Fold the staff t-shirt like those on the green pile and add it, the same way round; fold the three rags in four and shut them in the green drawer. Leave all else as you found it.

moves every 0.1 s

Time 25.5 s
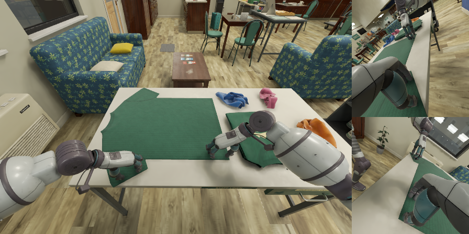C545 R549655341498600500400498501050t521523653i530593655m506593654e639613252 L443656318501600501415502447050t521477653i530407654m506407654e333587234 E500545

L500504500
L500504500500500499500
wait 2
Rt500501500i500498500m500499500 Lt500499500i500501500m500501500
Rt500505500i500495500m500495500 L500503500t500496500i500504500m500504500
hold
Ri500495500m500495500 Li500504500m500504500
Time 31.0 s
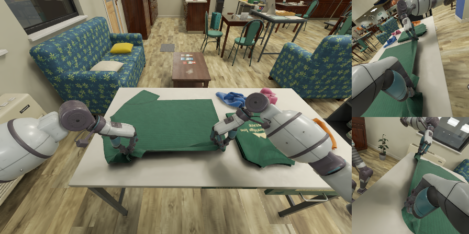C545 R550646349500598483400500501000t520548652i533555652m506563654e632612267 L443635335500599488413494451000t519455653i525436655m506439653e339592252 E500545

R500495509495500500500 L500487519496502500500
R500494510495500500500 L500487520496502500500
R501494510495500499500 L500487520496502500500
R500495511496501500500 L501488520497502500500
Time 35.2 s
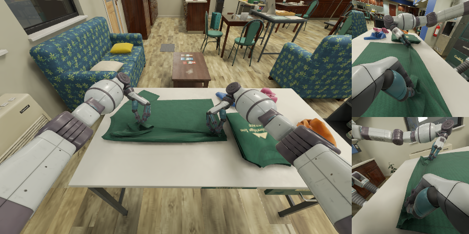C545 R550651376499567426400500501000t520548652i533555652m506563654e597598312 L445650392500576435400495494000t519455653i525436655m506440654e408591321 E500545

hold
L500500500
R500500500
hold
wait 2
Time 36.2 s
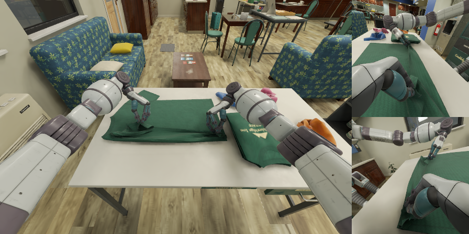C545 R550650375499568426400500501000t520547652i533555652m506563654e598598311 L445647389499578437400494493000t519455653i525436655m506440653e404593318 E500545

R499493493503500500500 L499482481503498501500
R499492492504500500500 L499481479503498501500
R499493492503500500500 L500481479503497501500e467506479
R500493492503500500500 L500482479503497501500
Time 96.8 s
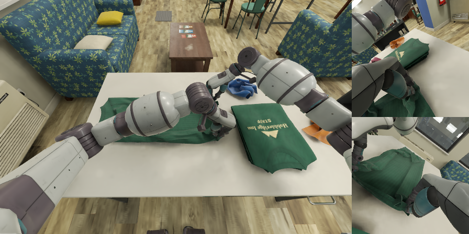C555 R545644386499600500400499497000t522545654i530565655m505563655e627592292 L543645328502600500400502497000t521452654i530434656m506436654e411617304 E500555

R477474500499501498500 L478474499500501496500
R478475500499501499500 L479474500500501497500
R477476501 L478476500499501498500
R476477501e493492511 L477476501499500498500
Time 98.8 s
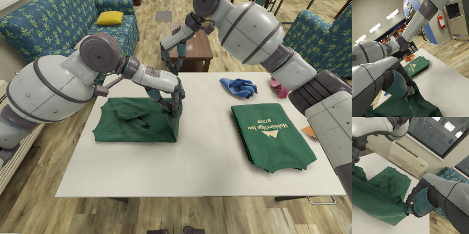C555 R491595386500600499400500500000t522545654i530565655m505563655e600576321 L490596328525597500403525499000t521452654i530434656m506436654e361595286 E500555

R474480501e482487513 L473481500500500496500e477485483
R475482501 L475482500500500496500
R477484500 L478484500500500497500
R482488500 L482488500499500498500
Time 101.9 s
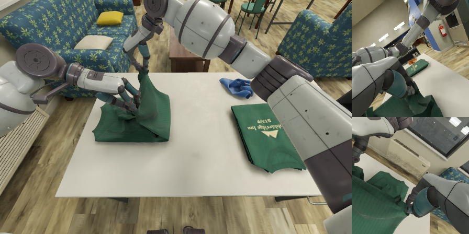C555 R456598386506600500400506499000t522545654i530565655m505563655e571572332 L456598328539592500408539499000t521452654i530434656m506435654e337585253 E500555

R471519500501500498500 L472520500500500497500
R471518500501500498500 L472519500500500498500e490489477
R472519499501500498500 L472519500500500498500e491489478
R473520499500500498500 L472520500500500497500e493492480
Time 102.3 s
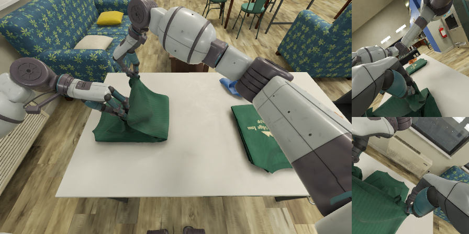C555 R443607386509600500400509499000t522545654i530565655m505563655e560574333 L443607328543590500410543499000t521452654i530434656m506435654e333582243 E500555

R473521500500500497500 L473521500500500497500e494494482
R472521500501500497500 L473521500500500497500e495495484
R472519500501500498500 L473520500500500498500e496495485
R474521500501500497500 L474522500500500498500e498498487
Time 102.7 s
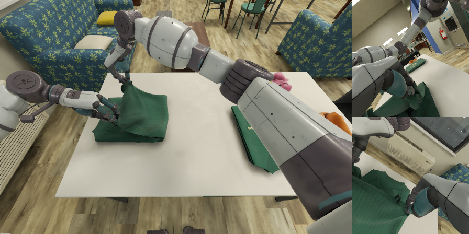C555 R431616386514599500401514499000t522545654i530565655m505563655e548575333 L432616328547588500412547500000t521452654i530434656m506435654e331579235 E500555

R475521500501500497500 L474522500500501497500e499500489
R475522500500500497500e472498499 L474523500500500497500e499502490
R474523500500500497500e473490501 L475524500500500497500e500504491
R475523501501500497500e474482502 L476524500500500498500e501506493
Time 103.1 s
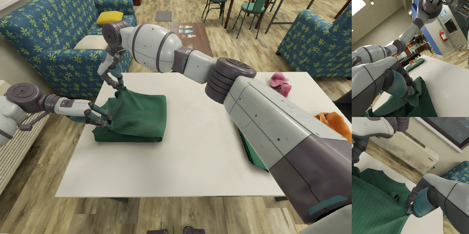C555 R421626386519598500402519499000t522545654i530565655m505563655e535573333 L421626328552586500414552500000t521452654i530434656m506435654e330580230 E500555

R476523500501500497500e473480501 L477524500500500498500e502507494
R477524500500500497500e471486499 L478526499499500497500e504509495
R478524500500500498500e469496495 L479526500500500497500e504512496
R481524500501500498500 L481524501500500498500e505512497
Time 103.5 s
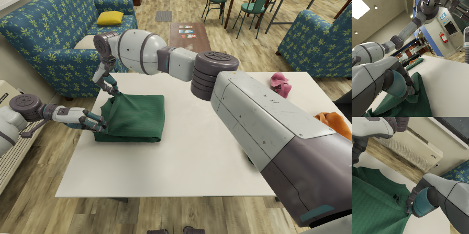C555 R411636386523597500403523499000t522545654i530565655m505563655e522567332 L412637328555583500417555500000t521452654i530434656m506435654e332584228 E500555

R484520500501500498500 L485520501500500498500e505511498
R488516499500500498500 L490516500e504509499
R492511500 L493512499500500499500e502506500
R496505500
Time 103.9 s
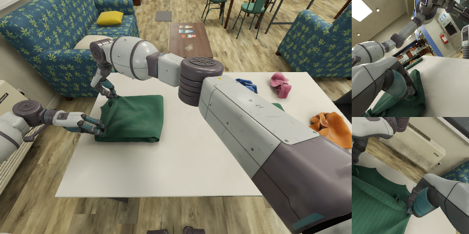C555 R407642386526597500403526499000t522545654i530565655m505563655e512569329 L408643328558582500418558500000t521452654i530434656m506435654e334588227 E500555

R499501500501500500500 L499502500
hold
hold
R500501500
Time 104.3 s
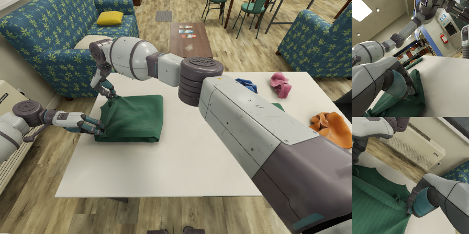C555 R406642386526597501403526500000t522545654i530565655m505563655e512569329 L407643328557582500418557500000t521452654i530434656m506435654e333588227 E500555

hold
hold
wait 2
R498502500 L498502499
R497504500 L497504499
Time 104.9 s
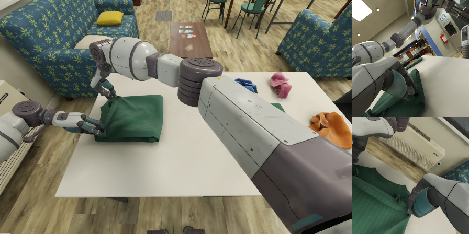C555 R406643386526597501403526500000t522545654i530565655m505563655e512570329 L407643328557582500418557500000t521452654i530434656m506435654e333588227 E500555

R495507500 L495506499
R494508500 L494507499
R494508499 L494507499
R495507499 L495506500
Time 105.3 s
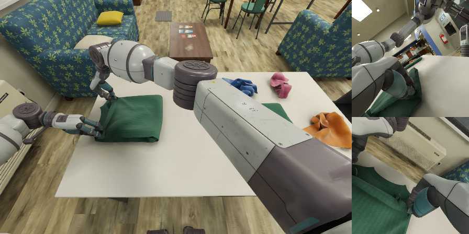C555 R404646385526597501403526500000t522545654i530565655m505563655e508571327 L405646327558582500418558500000t521452654i530434656m506435654e334589227 E500555

R497506500 L496505500
R498504500 L497503500
hold
L500500500
hold
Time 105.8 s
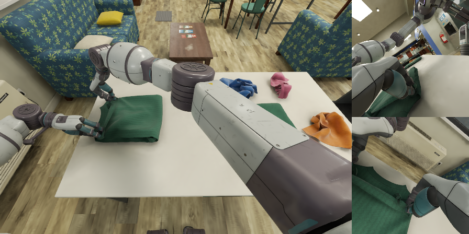C555 R403647385526597501403526500000t522545654i530565655m505563655e507572326 L404647327557582500418557500000t521452654i530434656m506435654e334590227 E500555

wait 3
Rt500514495i500494497m501499498 Lt502488495i500509496m500500498
Rt500500498i500509501m501510500 Lt501502498i500493500m500491500
Rt499491499i500515500m501512500 Lt500513499i500487499m500488500
Rt499488500i499516501m501516500 Lt500515500i499485499m500485501
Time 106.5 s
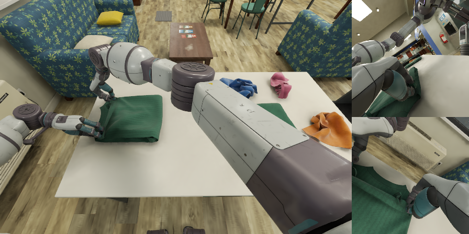C555 R403647385526597501403526500006t522545653i530572656m506571655e507572326 L404647327557582500418557500005t521454652i530429655m506428654e334590227 E500555

Rt499488500i500512499 Lt500513501i500488499
Rt500495500i500504499m500506500 Lt500505500i500495499m500495500
Rt500499500 Li500499500m500499500
hold
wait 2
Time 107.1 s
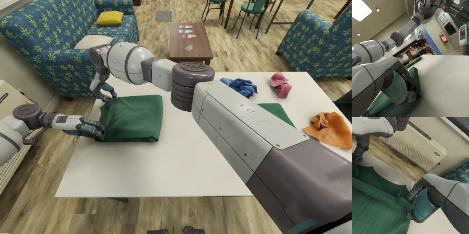C555 R403647385526597501403526500027t521534653i530582655m506581655e507572326 L404647327557582500418557500027t521465653i530418655m506418654e334590227 E500555

R499499500 L499499500
R499493500500500501500 L497494500500500502500
R498485500500499503500 L494487500499499504500
R499475500499500505500 L491478500499498506500
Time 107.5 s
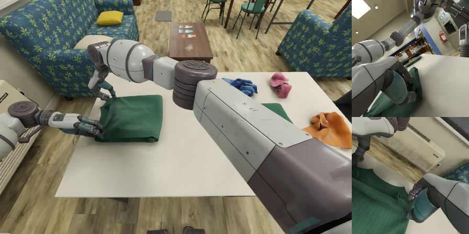C555 R402643385523597501403523499027t521534653i530582655m506581655e508571327 L402644327554584500416554498027t521465653i530418655m506418654e333587226 E500555

R500470500499500506500t500499500i500501500m500501500 L490473500498497508500t500502500i500498500m500498500e485460497
R502472501500500505500t500495500i500505500m500505500 L494473500497493509500t500506500i500494500m500494500
R503477500500500505500t500492500i500508500m500508500e517491508 L498476500496489509500t500509500i500491500m500491500
R506481500499501504500t500492500i500508500m500508500e519489509 L501480500496487508500
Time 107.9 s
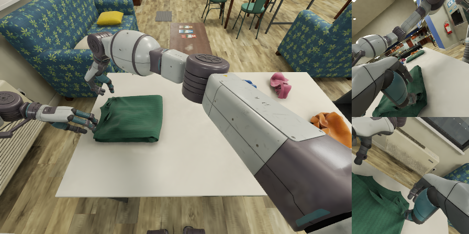C555 R403632385515599500401515499038t521529653i530587655m506587655e515568330 L399633328542591502410542486040t521472653i530412655m506412654e326568225 E500555

R508481501499501504500e520485510 L502481501497487507500
R509485501e519489507 L505484502497489505500
R510488501500500502500e518495505 L504487502497490505500e497436513
R510490500500500503500e518498504 L502489502497490505500e501448509
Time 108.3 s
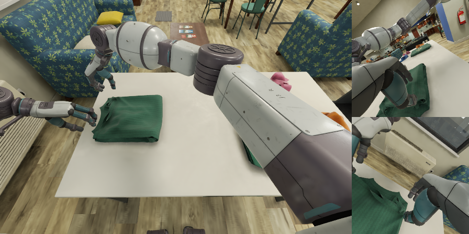C555 R406626386511599500401511500044t521526653i530591655m506591655e523563334 L401627328535594503411534471045t521474653i530409655m506409654e323541227 E500555

R514488502500501503500 L502485503497487506500e502448503
R518485501500501503500 L505483502496486507500e504455503
R524488500499501503500 L510487501496486507500e504467501
R526488501499501504500 L511486503496486508500e505467503
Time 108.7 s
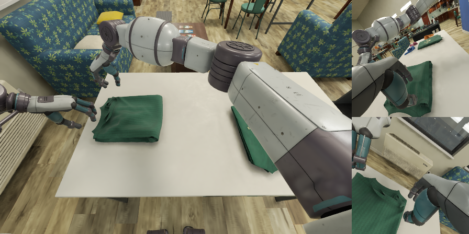C555 R415620386507600500400507501045t521526653i530591655m506591655e535562336 L403621330523597503416522450045t521474653i530409655m506409654e324522229 E500555

R528490502499501504500 L513488504496486508500e507465508
R530493502499500503500 L516491504496486507500e513455521
R530496502500500503500 L517493504497488506500
R527496502 L517494504497490505500
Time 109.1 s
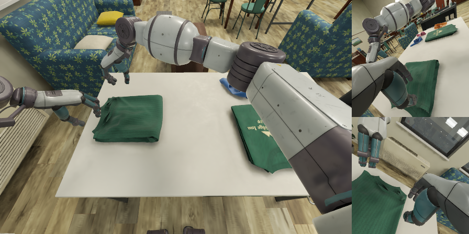C555 R427617387502600500400502502045t521526653i530591655m506591655e550563336 L409617331513599501425510434045t521474653i530409655m506409654e330503237 E500555

R521500501499501502500 L514497503498492504500
R514499501 L510499502499495503500
R507500500 L504500501499497501500
L501500500500499500500
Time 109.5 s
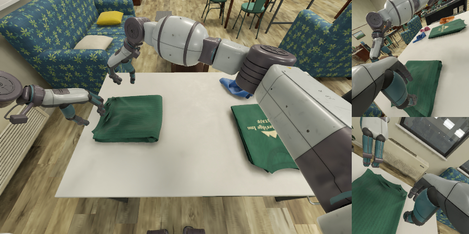C555 R432617387500600499400500503045t521526653i530591655m506591655e557565335 L412617332509600500430506429045t521474653i530409655m506409654e337489248 E500555

hold
hold
hold
hold
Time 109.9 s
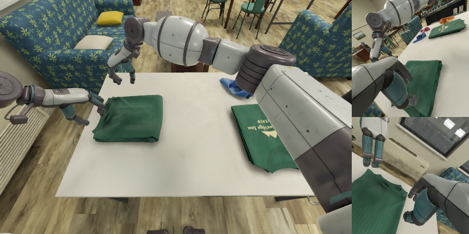C555 R432617387500600499400500503045t521526653i530591655m506591655e557565336 L412617332509600500430507429045t521474653i530409655m506409654e338489248 E500555

Le497504497
Le495508495
Le494509494
Le494510494
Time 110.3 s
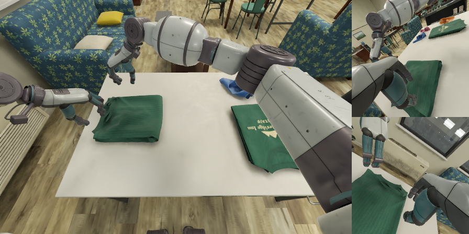C555 R432617387500600499400500503045t521526653i530591655m506591655e557565336 L412617332509600500430507429045t521474653i530409655m506409654e336491246 E500555

Le494511493
Le493513492
Le492515491
R500499500 Le491517490
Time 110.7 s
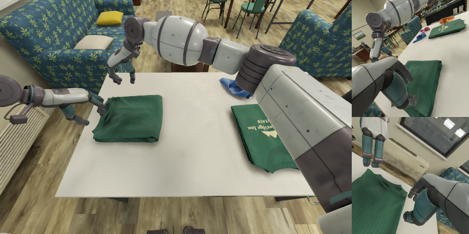C555 R432617387500600500400500503045t521526653i530591655m506591655e557565336 L412617332509600500430507429045t521474653i530409655m506409654e333497243 E500555

Le491521490
Le490523488
Le490526487
Le490529486
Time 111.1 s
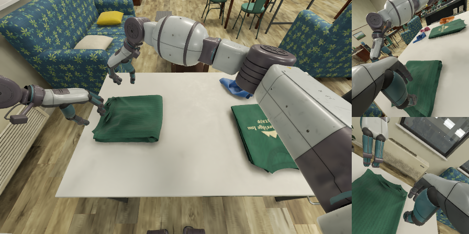C555 R432617387500600499400500503045t521526653i530591655m506591655e557565336 L412617332509600500430507429045t521474653i530409655m506409654e329506237 E500555

Le489533484
Le490535484
Le492535486
Le494534488
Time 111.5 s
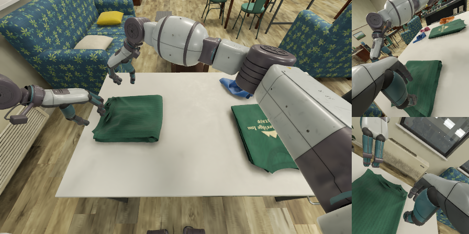C555 R432617387500600499400500503045t521526653i530591655m506591655e557565336 L412617332509600500430507429045t521474653i530409655m506409654e325521231 E500555

Le496531490
Le497525492
L501500500e499520495
Le500515497
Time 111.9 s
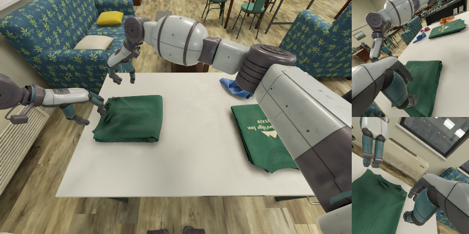C555 R432617387500600500400500503045t521526653i530591655m506591655e557565336 L412617332509600500430507429045t521474653i530409655m506409654e323532227 E500555

Le500511498
hold
Le499509499
Le499510499
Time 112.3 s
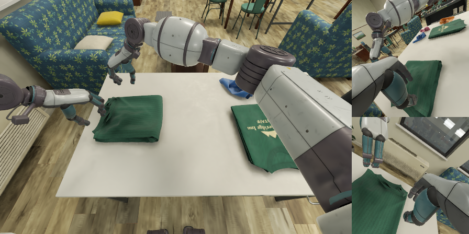C555 R432618387500600499400500503045t521526653i530591655m506591655e557565336 L412618332509600500430507429045t521474653i530409655m506409654e323536227 E500555

hold
hold
hold
Le499506500
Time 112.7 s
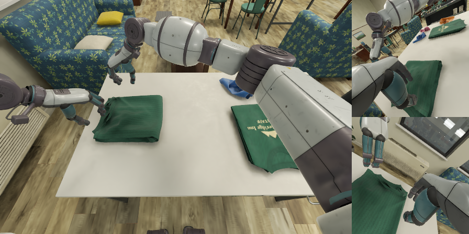C555 R432617387500600499400500503045t521526653i530591655m506591655e557565336 L412618332509600500430507429045t521474653i530409655m506409654e323537226 E500555

L501500500
Re500500501 Le500507499
hold
hold
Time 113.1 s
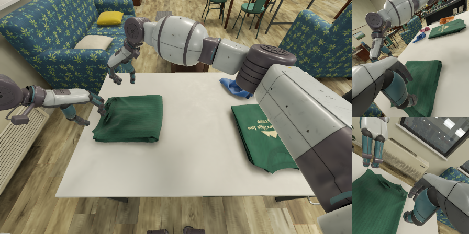C555 R432617387500600499400500503045t521526653i530591655m506591655e557565336 L412617332509600500430507429045t521474653i530409655m506409654e323538226 E500555

hold
hold
hold
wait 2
R506500500500500502500t500504500i500498500m500497500 L509500500499504503500t500498500i500502500m500502500
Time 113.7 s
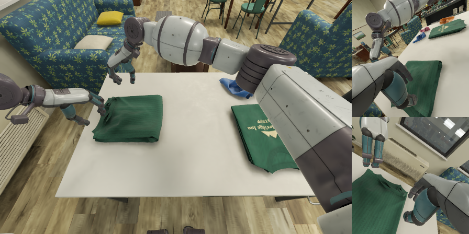C555 R432617387500600499400500503045t521526653i530591655m506591655e557565336 L412617332509600500430507429045t521474653i530409655m506409654e323539226 E500555

R513501500500499504500t500506500i500495500m500494500 L520500500499508505500t500495500i500505500m500505500
R521502500500499507500i500495500 L532500500499511508500
R526502500500499508500t500501500i500498500m500499500 L540501500498513510500i500505500m500505500
R528504500500499509500t500504499i500497499m500498499 L543502500498515510500t500499500i500501500m500501500
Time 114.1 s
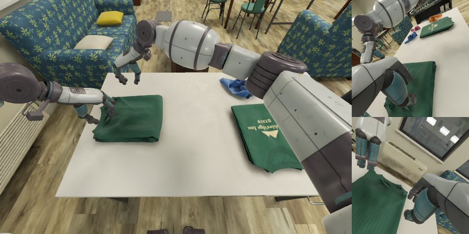C555 R440617387492600500400492501034t521531653i530586655m506585655e568570333 L424618331499600498420497440035t521470653i530414655m506414654e325553237 E500555

R527505500500499509500t500501500i500498500e533516488 L541501501498515511500t501494499i500504499m500502499
R526506500500500508500t500503500i500498500 L540502500498515511500t500499500i500501500m500501500
R526506500500500508500t501507498i500496499m500497499 L540503499498515511500t500498500i500502500
R527508499500499509500t500499500i500499500m500500501 L540505498497515511500t500494499i500505499m500503500
